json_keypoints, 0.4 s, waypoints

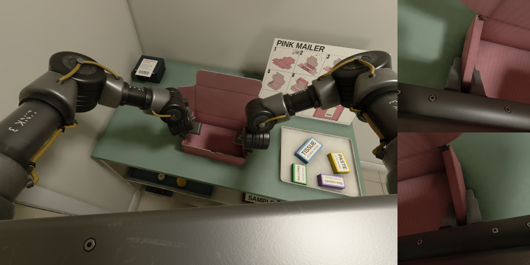R 458 -221 25, 40 -13 -91, -31 -95 0, 9. L 534 6 29, 43 -14 -89, -31 -95 -1, 9. Base. Camera 109 -2 729, 50 -3 -87, -6 -100 0
{"right": {"points": [410.5, -205.5, 133.7, 463.0, -207.5, 24.8, 453.9, -235.2, 24.9]}, "left": {"points": [482.1, 22.5, 135.9, 529.6, -7.8, 28.9, 538.6, 20.0, 29.0]}, "base": [0.0, 0.0, 0.000]}

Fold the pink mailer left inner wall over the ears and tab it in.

{"right": {"points": [410.4, -204.4, 111.9, 468.8, -200.5, 4.9, 455.1, -242.5, 5.0]}, "left": {"points": [483.7, 21.0, 114.3, 529.4, -15.5, 7.5, 542.0, 23.2, 7.5]}}
